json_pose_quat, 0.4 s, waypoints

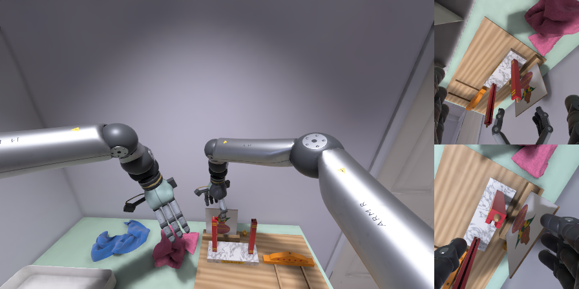R 639 -75 284, 4 3 -100, 94 35 4, 82, tips 0 -54 145, 23 45 146, 0 46 146, -23 44 147. L 531 83 385, 10 -28 -96, 95 33 0, 126, tips 0 76 145, 23 -74 147, 0 -74 147, -23 -74 147. Base. Camera 148 -11 781, 92 -12 -36, -13 -99 0
{"right": {"position": [0.639, -0.075, 0.284], "rotation": [0.007, 0.570, 0.821, 0.021], "gripper": 0.082, "thumb": [0.000, -0.054, 0.145], "index": [0.023, 0.045, 0.146], "middle": [0.000, 0.046, 0.146], "ring": [-0.023, 0.044, 0.147]}, "left": {"position": [0.531, 0.083, 0.385], "rotation": [0.121, 0.574, 0.805, -0.087], "gripper": 0.126, "thumb": [0.000, 0.076, 0.145], "index": [0.023, -0.074, 0.147], "middle": [0.000, -0.074, 0.147], "ring": [-0.023, -0.074, 0.147]}, "base": [0.000, 0.000, 0.000]}

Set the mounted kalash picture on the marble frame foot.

{"right": {"position": [0.660, -0.087, 0.287], "rotation": [0.000, 0.318, 0.948, 0.017], "gripper": 0.051, "thumb": [0.000, -0.040, 0.145], "index": [0.023, 0.026, 0.146], "middle": [0.000, 0.027, 0.147], "ring": [-0.023, 0.025, 0.147]}, "left": {"rotation": [0.120, 0.574, 0.806, -0.086]}}
